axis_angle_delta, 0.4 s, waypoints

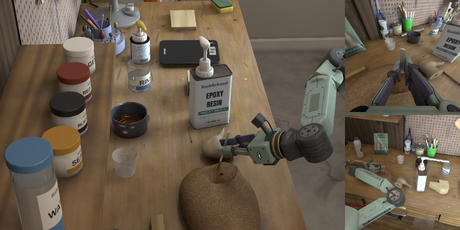R 743 -87 1048, 72 -53 -46, -59 -80 0, 8. Base. Camera 952 1031 1980, -5 -80 -59, -100 7 0

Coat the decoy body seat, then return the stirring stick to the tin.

position: 0.3 0.3 2.7; rotation: -0.63 -0.54 0.57 0.1; gripper: 0.0
base: 0.0 0.0 0.0
